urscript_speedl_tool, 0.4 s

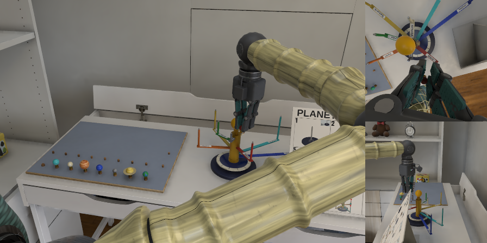R 190 458 873, -1 100 0, 69 0 -72, 13. Camera 669, 0 46 89, 100 0 0

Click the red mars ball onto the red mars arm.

speedl(in_tool([0.053, 0.059, 0.031, 0.01, 0.00, 0.02]), a=5)
rq_move(255)
